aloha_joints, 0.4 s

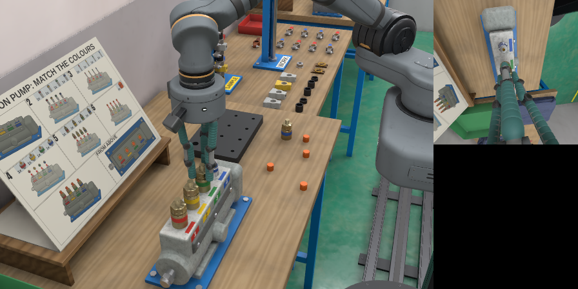R joints 38 -87 46 70 -21 76 84, 484 247 938, 0 0 -100, -83 -56 0, 26. Torso joints 750. Base. Camera 182 950 1512, 30 -78 -56, -94 -34 -3
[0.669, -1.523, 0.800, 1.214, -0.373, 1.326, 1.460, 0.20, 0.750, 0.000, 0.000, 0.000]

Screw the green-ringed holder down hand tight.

[0.713, -1.569, 0.831, 1.148, -0.392, 1.372, 2.167, 0.14, 0.749, 0.000, 0.000, 0.000]
